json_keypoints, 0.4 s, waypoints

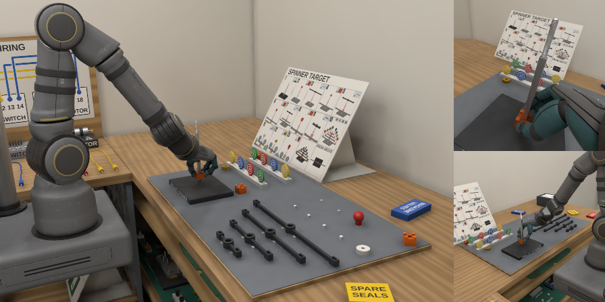R 409 104 61, 1 51 -86, 100 -3 0, 17, tips 13 24 104, 20 54 105, 6 54 105. Base. Camera -5 -1044 487, 38 88 -29, 91 -41 -4
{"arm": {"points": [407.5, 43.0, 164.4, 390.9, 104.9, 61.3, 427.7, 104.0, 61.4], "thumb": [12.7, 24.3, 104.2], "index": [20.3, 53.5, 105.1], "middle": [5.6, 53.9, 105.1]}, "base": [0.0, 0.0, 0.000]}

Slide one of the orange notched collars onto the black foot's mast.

{"arm": {"points": [408.9, 42.5, 146.0, 398.7, 104.7, 43.2, 421.3, 104.4, 43.3], "thumb": [15.8, 41.3, 99.2], "index": [18.9, 45.4, 102.5], "middle": [4.5, 45.4, 102.0]}, "base": [0.1, 0.3, -0.001]}
